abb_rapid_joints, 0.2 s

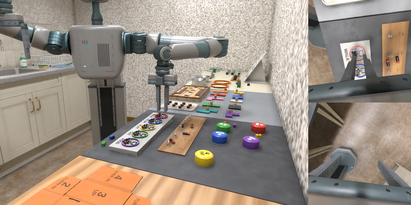R joints 128 56 -99 123 -60 97 -112, 442 -279 316, 0 0 -100, 0 -100 0, 128. L joints 82 77 -89 141 -97 87 43, 379 359 63, 1 0 -100, 36 93 0, 24. Torso joints 695. Base. Camera 1415 322 387, -96 0 -27, 0 100 0
T_ROB_R: MoveAbsJ [127.7,55.8,-99.5,123.4,-60.5,96.8,-112.4], vmax, fine, tool0;
T_ROB_R: g_MoveTo 128.0;
T_ROB_L: MoveAbsJ [82.0,76.7,-89.1,141.0,-96.8,86.7,43.2], vmax, fine, tool0;
T_ROB_L: g_MoveTo 24.0;
Set_torso [695.4];
Set_base [0.0,0.0,0.0];

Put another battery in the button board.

T_ROB_R: MoveAbsJ [127.6,55.8,-99.5,123.4,-60.6,96.7,-112.4], vmax, fine, tool0;
T_ROB_L: MoveAbsJ [83.1,79.3,-87.2,131.9,-93.8,87.4,34.9], vmax, fine, tool0;
Set_base [-0.2,0.2,0.0];
